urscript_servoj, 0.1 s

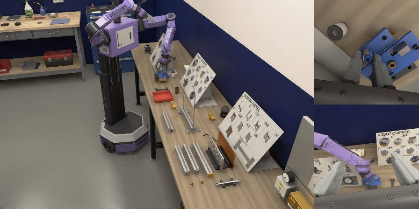R joints 130 39 101 117 86 69 18, 389 48 560, 47 67 -57, 82 -57 0, 94. L joints 106 47 53 118 67 73 45, 418 179 86, 0 0 -100, -5 -100 0, 24. Torso joints 815. Base. Camera 1741 -1558 1138, -53 65 -54, 78 63 -2
servoj([2.2704, 0.6860, 1.7569, 2.0336, 1.5069, 1.1989, 0.3093]) # right
rq_move(0) # right
servoj([1.8428, 0.8232, 0.9169, 2.0624, 1.1697, 1.2781, 0.7812]) # left
rq_move(191) # left
set_torso([0.815])
set_base([0.000, 0.000, 0.0000])

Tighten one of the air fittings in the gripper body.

servoj([2.2710, 0.6851, 1.7568, 2.0337, 1.5063, 1.1989, 0.3103]) # right
servoj([1.8510, 0.8192, 0.9073, 2.0624, 1.1768, 1.2700, 0.7055]) # left
rq_move(255) # left
set_base([0.000, 0.000, -0.0002])
